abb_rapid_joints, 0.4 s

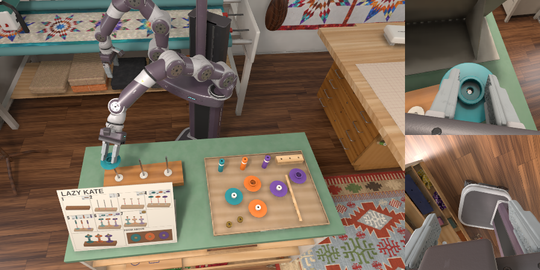R joints 58 -11 36 115 0 39 10, 205 -419 1030, 0 0 -100, -93 -38 0, 94. L joints -27 53 -5 72 -53 35 -101, 678 -15 1071, 69 16 -71, 24 -97 1, 35. Torso joints 733. Base. Camera 993 588 2021, -53 -28 -80, -50 87 2
T_ROB_R: MoveAbsJ [57.8,-10.6,36.0,115.0,-0.2,39.4,10.2], vmax, fine, tool0;
T_ROB_R: g_MoveTo 94.0;
T_ROB_L: MoveAbsJ [-27.2,52.6,-4.5,71.5,-53.0,35.0,-100.7], vmax, fine, tool0;
T_ROB_L: g_MoveTo 34.8;
Set_torso [733.2];
Set_base [0.0,0.0,0.0];

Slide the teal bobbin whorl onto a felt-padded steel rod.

T_ROB_L: MoveAbsJ [-27.2,55.6,-1.0,71.5,-61.4,31.5,-90.7], vmax, fine, tool0;
T_ROB_L: g_MoveTo 0.0;
Set_base [0.1,0.2,0.0];
